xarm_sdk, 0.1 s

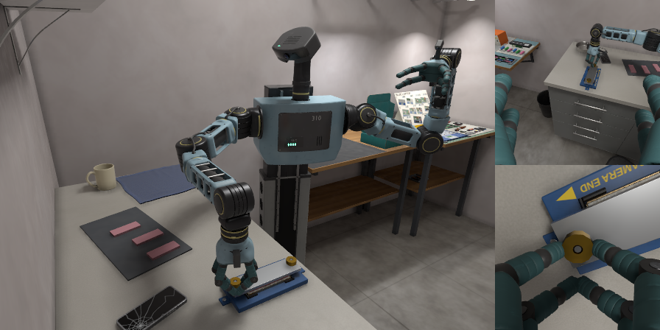R 590 -320 920, 0 0 -100, 5 100 0, 20, tips 17 -17 130, 19 19 131, -19 5 126, -19 -5 126. L 291 300 1330, 55 -78 -30, -81 -58 4, 112, tips 19 66 131, 19 -66 131, -19 -66 131, -19 66 131. Base. Camera 1184 -394 1440, -92 16 -35, 17 98 -1
right.set_servo_cartesian([590.0, -319.9, 919.6, 179.9, 0.0, 177.1])
right.set_gripper_position(152)
right.move_thumb(17.2, -17.3, 130.2)
right.move_index(18.6, 18.8, 130.8)
right.move_middle(-18.6, 4.8, 126.1)
right.move_ring(-18.6, -4.6, 125.9)
left.set_servo_cartesian([290.6, 299.9, 1330.2, 172.5, -72.7, -47.3])
left.set_gripper_position(850)
left.move_thumb(18.6, 66.1, 131.0)
left.move_index(18.6, -66.2, 131.0)
left.move_middle(-18.6, -66.2, 131.0)
left.move_ring(-18.6, 66.2, 131.0)
base.move(0.0, 0.0, 0.0)

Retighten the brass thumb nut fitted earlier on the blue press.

right.set_servo_cartesian([589.9, -320.6, 920.6, 180.1, -0.1, 175.3])
right.set_gripper_position(25)
right.move_thumb(19.1, 14.5, 110.9)
right.move_index(18.6, -26.2, 96.8)
right.move_middle(-18.6, -24.8, 101.9)
right.move_ring(-18.6, 25.1, 102.2)
left.set_servo_cartesian([291.1, 300.1, 1330.0, 172.8, -72.7, -47.5])
base.move(0.0, 0.1, 0.0)
